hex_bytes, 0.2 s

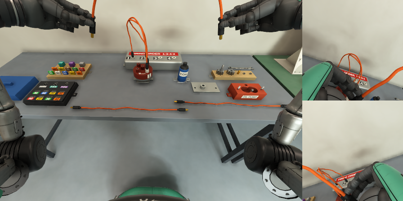R 199 111 381, -87 42 25, 27 0 96, 8, tips 15 33 124, 23 55 125, 5 58 125, -10 43 56, -22 42 51. L -173 111 394, 88 43 19, 21 0 -98, 8, tips 15 -29 125, 25 -51 126, 5 -54 126, -10 -43 56, -22 -42 51. Base. Camera 498, 0 75 66, 100 0 0

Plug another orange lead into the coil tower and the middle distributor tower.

800800800800800800FFF800800800800800800800800800800800800800800800800800800800800800FFF8008008008008008008008008008008008008008008008187F8800
